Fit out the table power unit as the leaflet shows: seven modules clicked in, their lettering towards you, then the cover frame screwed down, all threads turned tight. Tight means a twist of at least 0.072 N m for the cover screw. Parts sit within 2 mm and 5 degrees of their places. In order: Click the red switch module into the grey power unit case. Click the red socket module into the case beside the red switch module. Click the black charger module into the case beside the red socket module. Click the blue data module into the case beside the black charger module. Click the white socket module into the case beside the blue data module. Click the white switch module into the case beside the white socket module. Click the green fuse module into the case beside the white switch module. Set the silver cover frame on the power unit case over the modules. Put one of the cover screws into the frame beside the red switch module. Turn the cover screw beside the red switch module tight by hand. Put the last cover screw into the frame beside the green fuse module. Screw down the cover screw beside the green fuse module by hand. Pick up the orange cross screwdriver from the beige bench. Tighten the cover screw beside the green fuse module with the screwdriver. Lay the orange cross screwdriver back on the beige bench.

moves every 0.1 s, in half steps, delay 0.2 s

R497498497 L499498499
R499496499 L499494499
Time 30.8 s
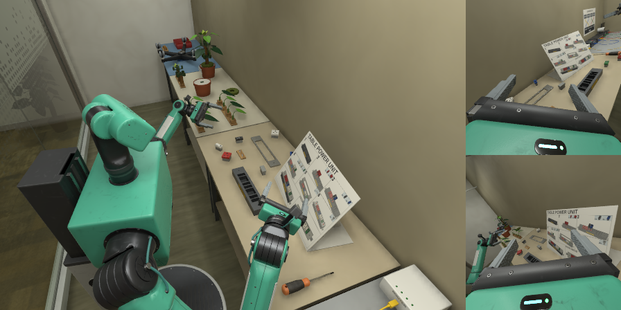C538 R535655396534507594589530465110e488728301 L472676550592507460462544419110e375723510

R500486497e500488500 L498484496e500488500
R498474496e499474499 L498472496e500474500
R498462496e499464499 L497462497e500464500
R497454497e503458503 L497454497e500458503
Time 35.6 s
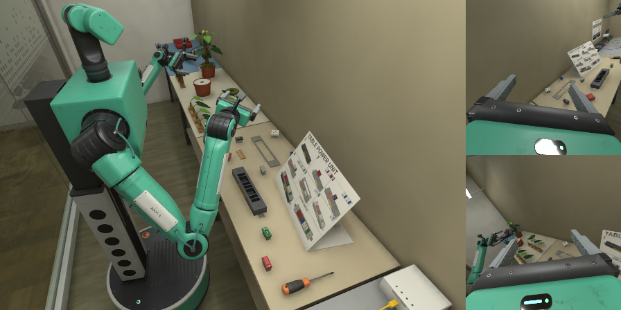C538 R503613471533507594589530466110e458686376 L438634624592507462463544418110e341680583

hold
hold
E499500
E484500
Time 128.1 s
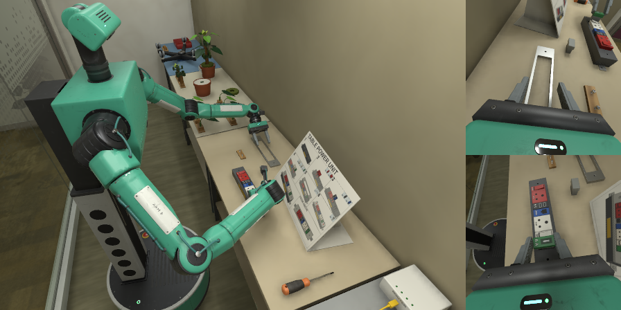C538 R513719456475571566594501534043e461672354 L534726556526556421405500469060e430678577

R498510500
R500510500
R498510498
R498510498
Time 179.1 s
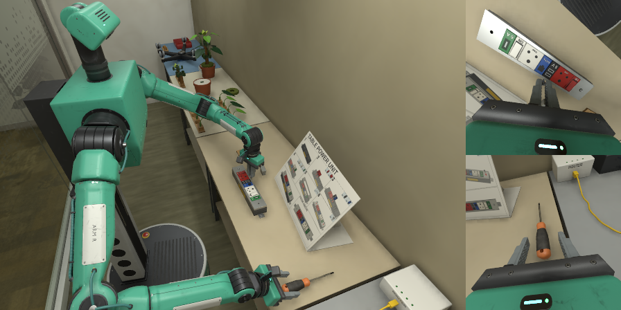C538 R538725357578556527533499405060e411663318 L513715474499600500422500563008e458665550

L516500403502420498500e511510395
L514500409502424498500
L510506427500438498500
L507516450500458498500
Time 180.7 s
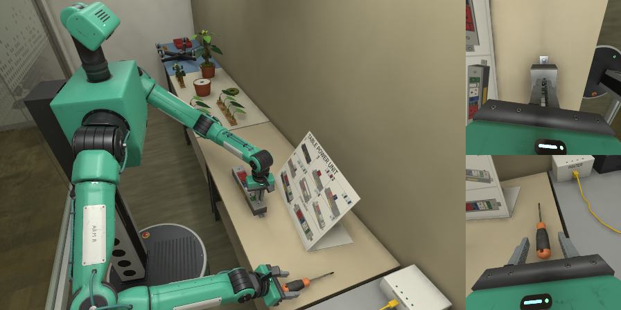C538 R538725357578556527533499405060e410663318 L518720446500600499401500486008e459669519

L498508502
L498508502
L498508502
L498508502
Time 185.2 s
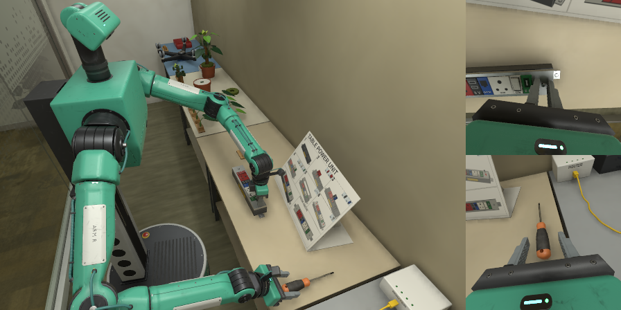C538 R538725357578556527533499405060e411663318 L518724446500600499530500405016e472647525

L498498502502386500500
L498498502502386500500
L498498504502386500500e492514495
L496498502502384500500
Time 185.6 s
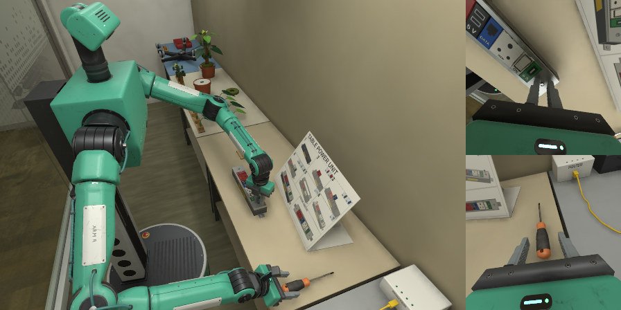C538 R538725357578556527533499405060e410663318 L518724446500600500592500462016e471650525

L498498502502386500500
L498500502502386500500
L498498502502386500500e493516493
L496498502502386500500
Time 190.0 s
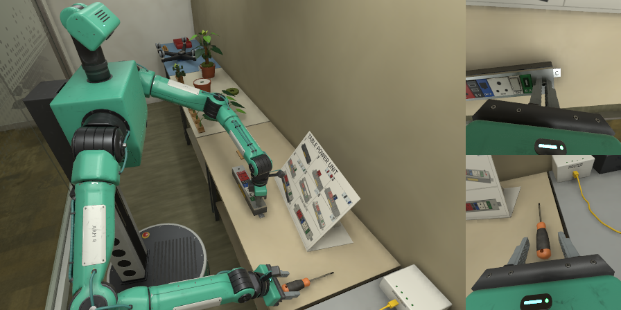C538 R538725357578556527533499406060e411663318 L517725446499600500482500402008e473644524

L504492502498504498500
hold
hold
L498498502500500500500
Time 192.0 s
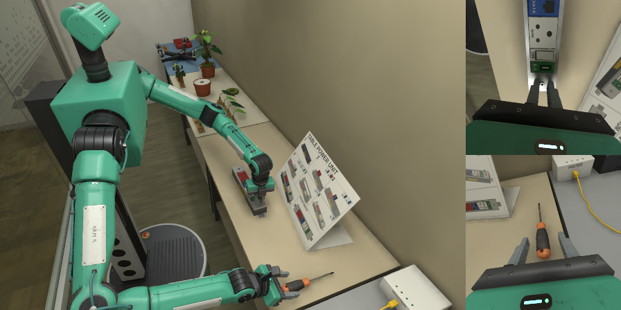C538 R538725357578556527533499405060e410663318 L518724446500600500593500536016e467658524

L498500502502386500500
L496498502502386500500e487520489
L496498502502386500500
L498498502502386500500e491512491
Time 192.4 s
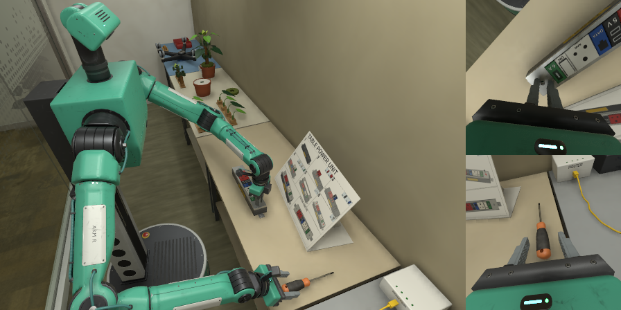C538 R538725357578556527533499405060e410663318 L518724446500600500532500595016e463663522

L498498502502386500500
L498498502502386498500
L498500502502386498500e482522484
L498498502502386500500
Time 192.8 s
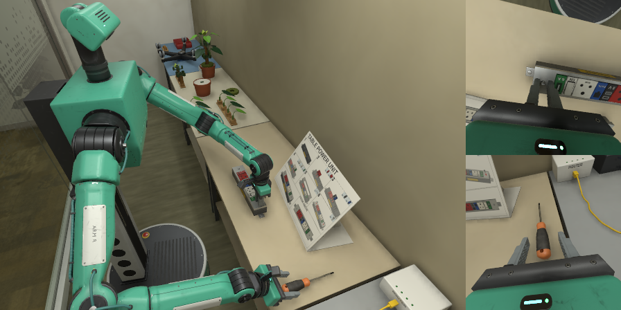C538 R538725357578556527533499405060e410663318 L518724446500600500448500585016e460668520

L498498502502386500500
L496500502502386500500
L496498500502394498500e482518480
L498498502500434498500
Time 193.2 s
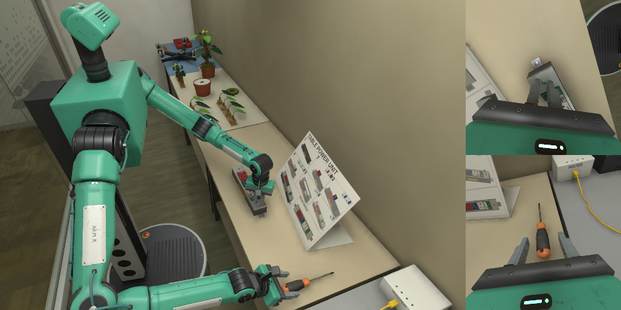C538 R538725357578556527533499405060e410663318 L518724446499600500401499515016e456673516

L498498502500476500500
hold
hold
L498498502498550498484
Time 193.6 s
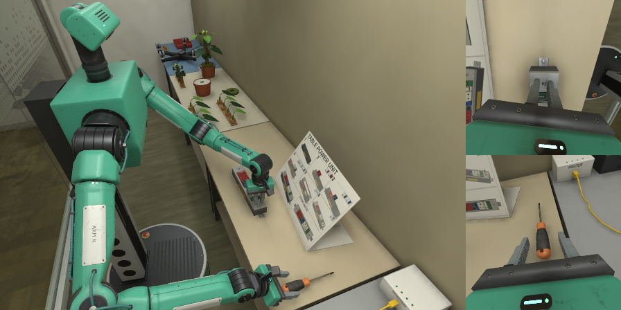C538 R538725357578556527533499405060e411663318 L518724446499600500401499485016e454674514

L500496502498598498500
L500496502498614500500e526470517
L500496502498614500500
L500496502498614498500
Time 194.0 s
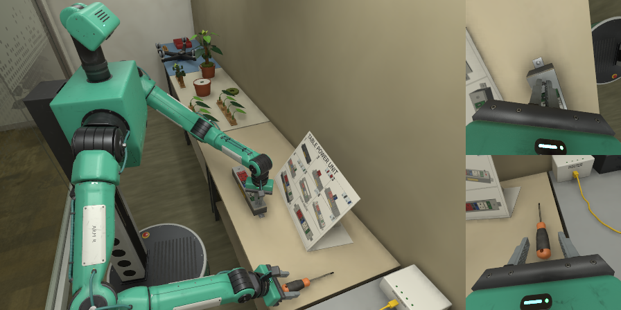C538 R538725357578556527533499405060e410663318 L518724445500600500409500542008e457671517

L500496502498616498500
L500496502498616500500e523468512
L500496504498614500500
L500496504498614500500
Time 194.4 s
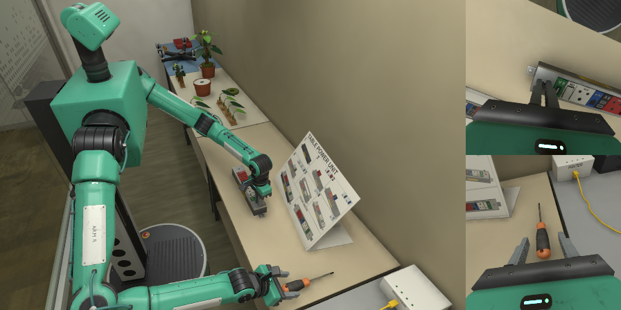C538 R538725357578556527533499405060e410663318 L518724445500600500474500596008e462666521

L500494504498616498500
L500494504498616498500e519470506
L500494504498614500500
L500494504498614500500
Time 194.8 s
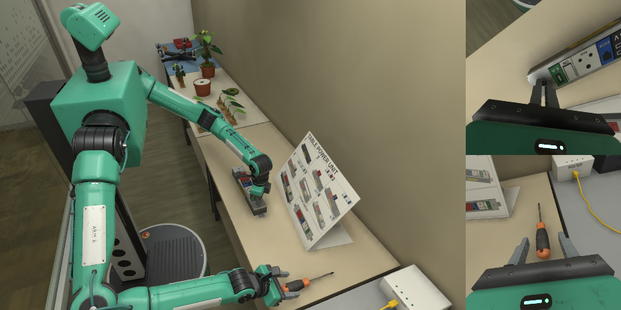C538 R538725357578556527533499405060e410663318 L518724445500600499557500582008e465660523

L502494504498616498500
L502494504498616498500e516470500
L502494504498614498500
L502494504498614498500
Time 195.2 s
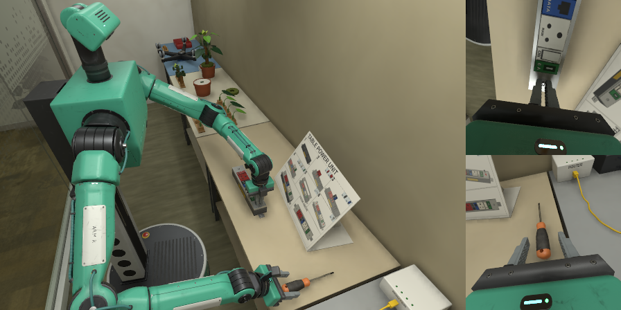C538 R538725357578556527533499405060e410663318 L518725445499600499600501509008e468655524

L502494504498614498500
L504494504498614498500e512474497
L504492504498616498500
L504492504498616496500
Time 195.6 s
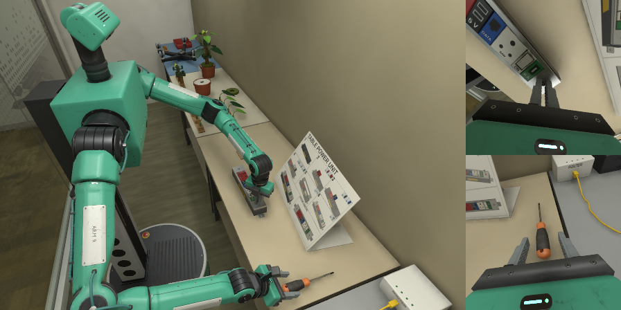C538 R538725357578556527533499405060e410663318 L518725445499600499571500430008e470651524

L504492504498614496500
L504492502498614498500
L504492502498606498500e509478495
L504492502498566498500
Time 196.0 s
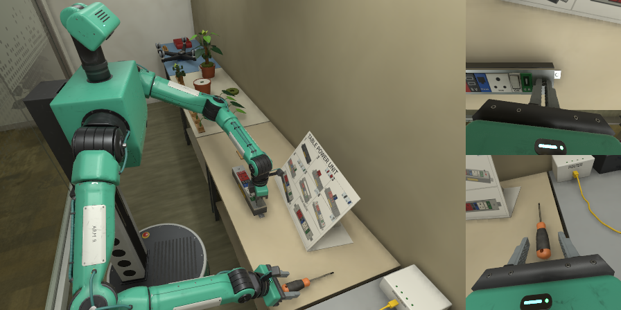C538 R538725357578556527533499405060e410663318 L518725446499600500492500400008e472648524

L504492502498524498500
hold
hold
L498498502500500500500
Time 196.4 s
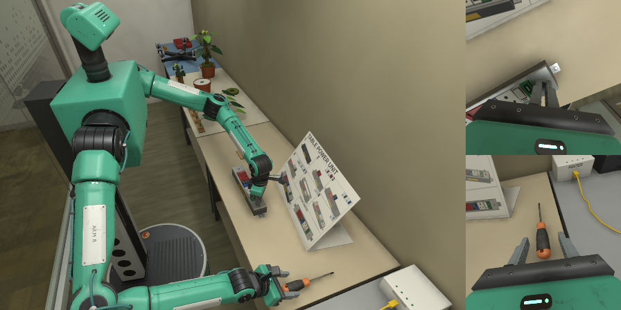C538 R538725357578556527533499405060e411663318 L518725446499600500462500407008e472646524

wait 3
L502496502500450498510
L504494502500402498508
L502494502502386498500
L498498502502386500500e495512493
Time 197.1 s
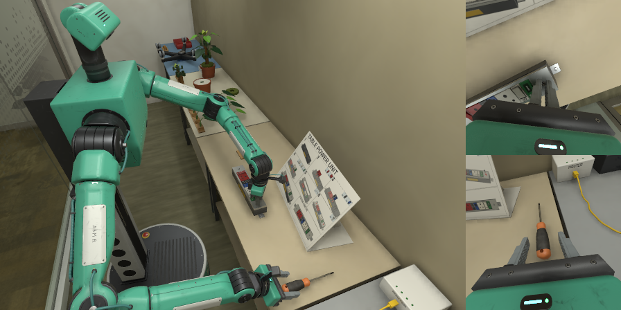C538 R538725357578556527533499405060e411663318 L518724446500600500487500401018e472648525

L498498500502386500500
L498498502502384500500
L496498502502384500500
L498498502502386500500
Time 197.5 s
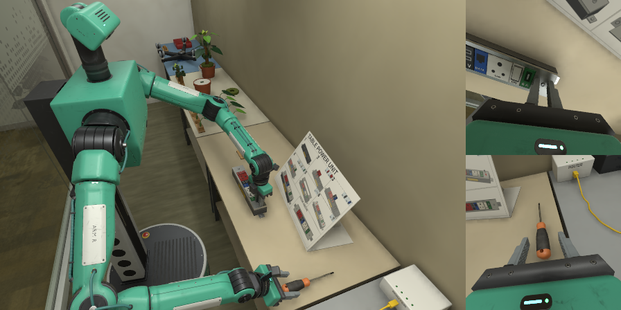C538 R538725357578556527533499405060e411663318 L519724446500600500568500426016e470651524

L498498502502386500500e493516493
L498498502502386500500
L498498502502386500500
L496500502502386500500
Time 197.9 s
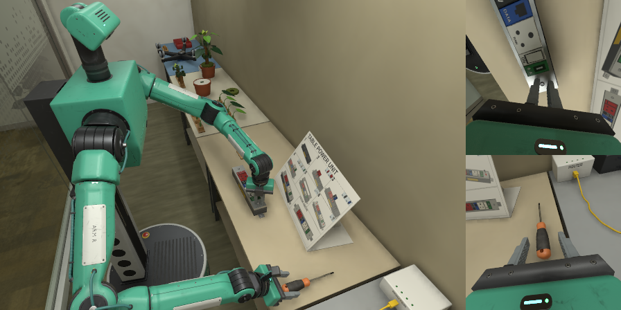C538 R538725357578556527533499405060e410663318 L519724446500600500600500505016e468655524

L496498502502386500500e489518491
L496498502502386500500
L498498502502386500500
L498500502502386500500
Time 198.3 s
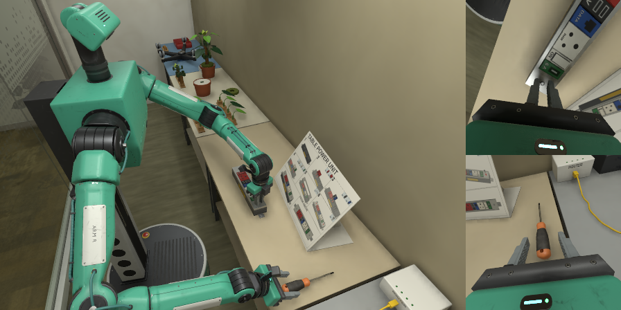C538 R538725357578556527533499405060e410663318 L518724446500600500561500579016e465660523

L498498502502386500500
L498498502502386498500e485520486
L498498502502386498500
L498498500502386500500
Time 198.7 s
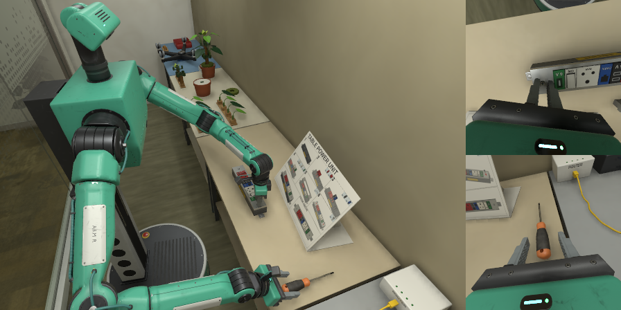C538 R538725357578556527533499405060e410663318 L518724446499600500478500598016e461666521

L496500500502386500500e482522480
L498498502502386500500
L498498502502386500500
L496500502502394498500
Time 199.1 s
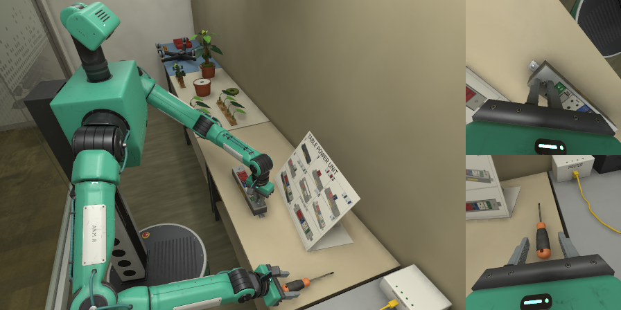C538 R538725357578556527533499405060e410663318 L518724446500600500411500546016e457671517

L498498502502434498500e489510487
L498498502500476500500
hold
hold
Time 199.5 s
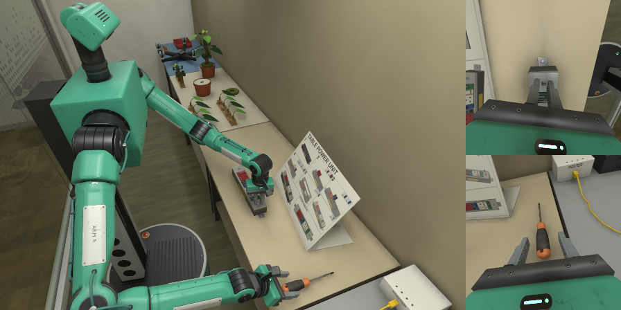C538 R538725357578556527533499405060e410663318 L518724446500600500401500486016e454674515

L498498502498550498484
L498496502498598498500
L500496502498614500500e526468517
L500496502498614500500
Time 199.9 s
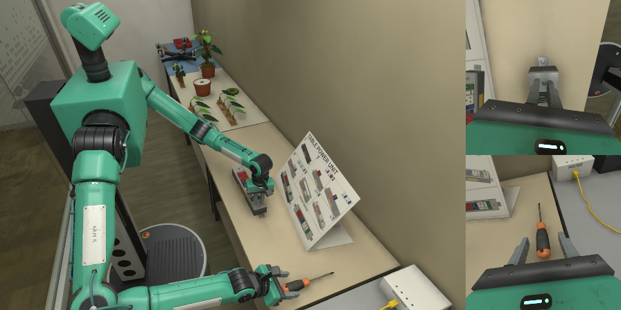C538 R538725357578556527533499405060e410663318 L518724446500600499401500511008e456673517

L500496502498614500500
L500496502498614500500e525470513
L500496502498616498500
L500494502498616498500
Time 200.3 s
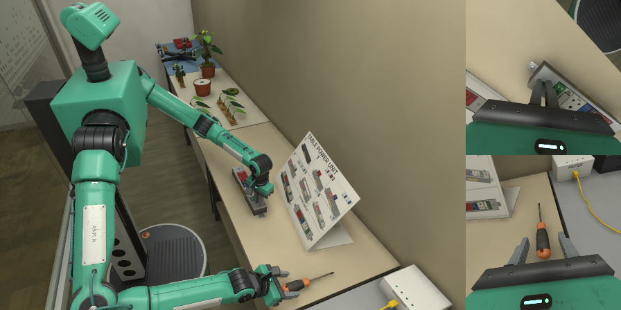C538 R538725357578556527533499405060e411663318 L518724445500600500444500583008e461667520

L500494504498614500500
L500494504498614500500e517470506
L500494504498614498500
L500494504498614498500
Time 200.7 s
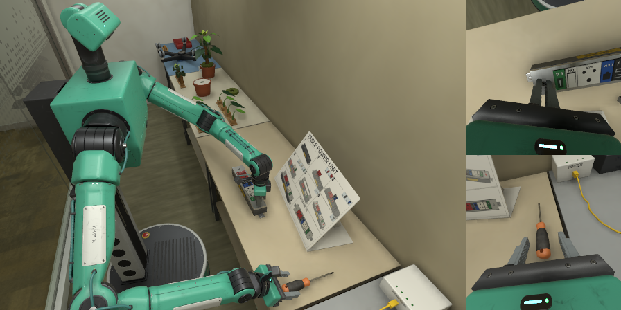C538 R538725357578556527533499405060e410663318 L518724445500600499527501596008e465662523

L500494504498616500500
L500494504500616500500e516468502
L502494504498614498500
L501494506498614498500
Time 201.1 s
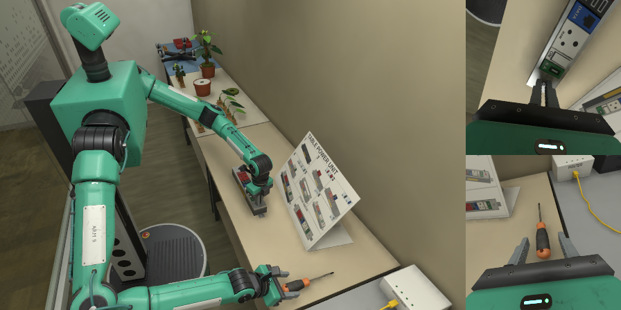C538 R538725357578556527533499405060e410663318 L518725445499600499591501540008e468656524

L501494506498614498500
L502492504498616498500e512474497
L504492504498616498500e512472499
L504492504498614496500e512476497
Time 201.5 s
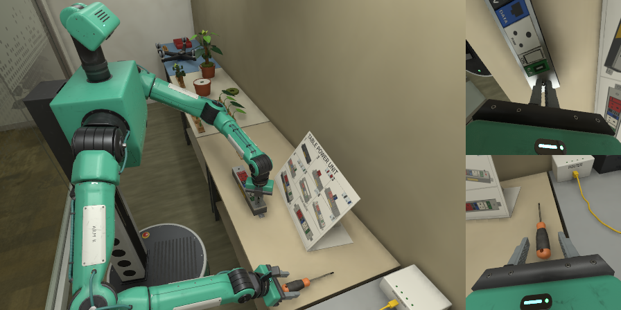C538 R538725357578556527533499405060e410663318 L518725445499600499590501456008e470652524

L504492504498614496500e510478497
L504492504498614498500e508480497
L504492502498614498500e506482497
L504492502498608496500e506482497
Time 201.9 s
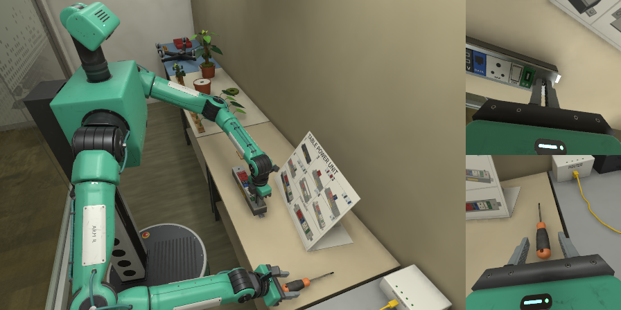C538 R538725357578556527533499405060e410663318 L518725445499600500524500403008e472648524

L504492502498568498500
L504492502498524498500
hold
hold
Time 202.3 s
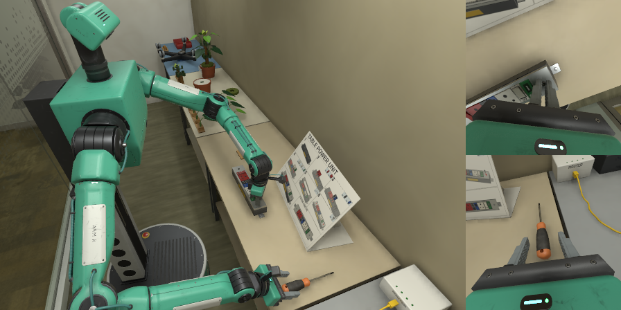C538 R538725357578556527533499406060e411663318 L518725446499600500463500407008e472646524

L498498502500500500500
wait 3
L502496502500450498510
L504492502500402498508
L504494502502384500500
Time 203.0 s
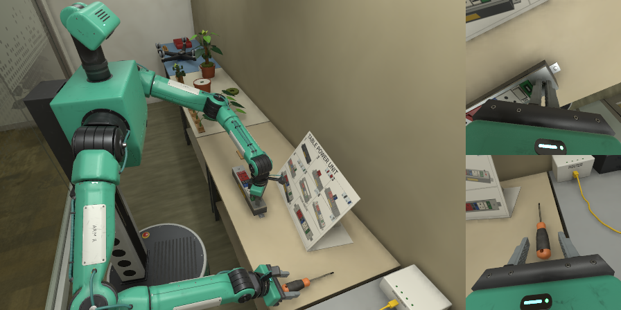C538 R538725357578556527533499405060e411663318 L518725446499600500467500406008e472647525

L498498500502384500500e495514491
L496498500502386500500
L498498502502386500500
L498498502502386500500
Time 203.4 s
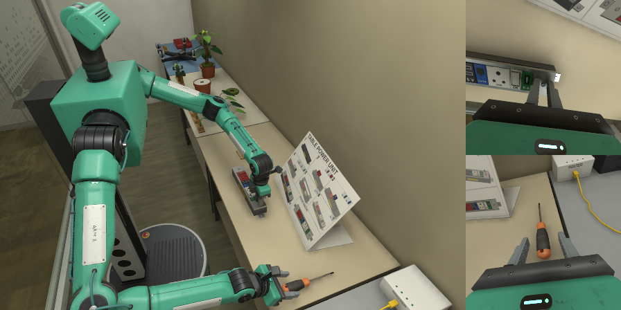C538 R538725357578556527533499405060e411663318 L518724446500600500550500413016e471650525

L498498502502386500500e491516493
L496498502502386500500
L498498502502384500500
L498498502502384500500
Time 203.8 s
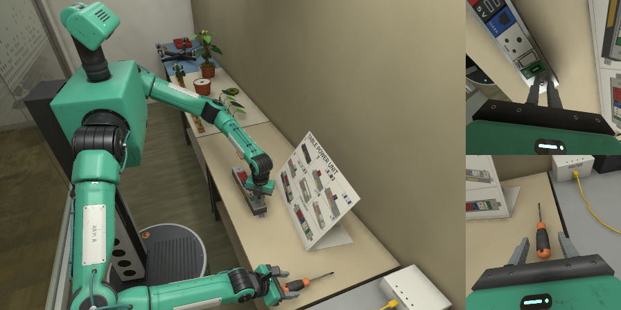C538 R538725357578556527533499405060e411663318 L518724446500600500598500482016e469654524

L498500502502386500500e491518491
L498500502502386500500
L498498502502386500500
L496498502502386500500
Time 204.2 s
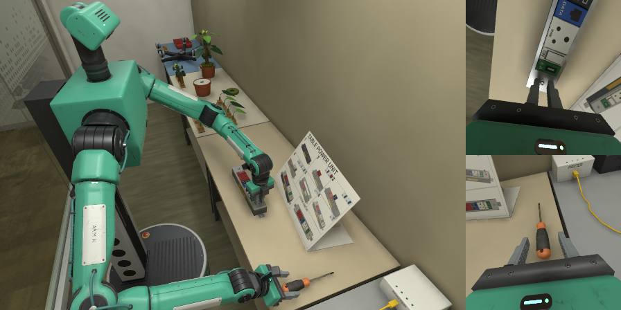C538 R538725357578556527533499405060e410663318 L518724446500600500576500564016e466659523

L496498502502386500500e487520489
L498498502502386500500
L498498502502386500500
L498500502502386500500
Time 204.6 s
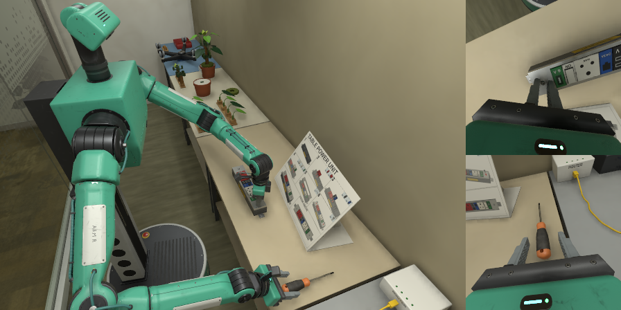C538 R538725357578556527533499405060e410663318 L518724446500600500500500600016e463664521

L498498502502386498500e484520482
L496498502502386498500
L498498502502386500500
L498500502502386500500
